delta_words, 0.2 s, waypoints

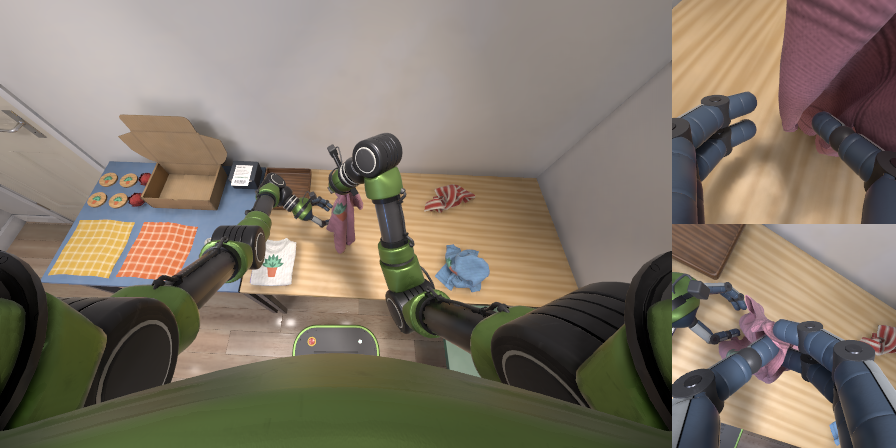R 28 588 435, 4 84 55, 85 -31 43, 0, tips 0 -11 144, 12 1 146, -12 1 145. L -26 849 474, 80 58 15, 22 -5 -97, 41, tips 0 30 146, 12 -28 146, -12 -28 146. Base. Head 0 63. Camera 1003, 0 89 45, 100 0 0

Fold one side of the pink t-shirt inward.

R left 8 up 4 near 4 tipaway 0t500527483i500478487m500481489 L right 6 down 8 near 2 tipaway 0 open 1t500501500i500500500m500500500 B500500500 E502500
